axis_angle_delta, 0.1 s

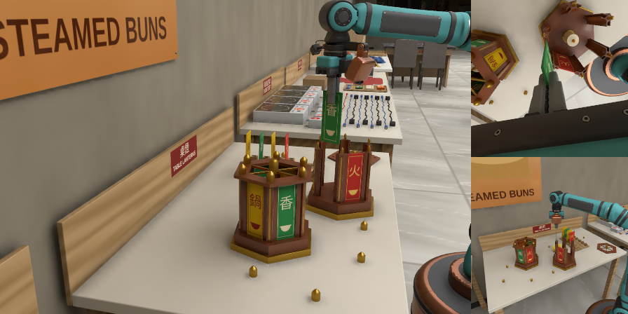R 591 277 348, 0 -1 -100, -45 -89 1, 2. Camera 417 1602 580, 32 -90 -29, -94 -33 0

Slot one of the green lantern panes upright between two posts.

position: 0.0 0.1 -1.8; gripper: 0.0
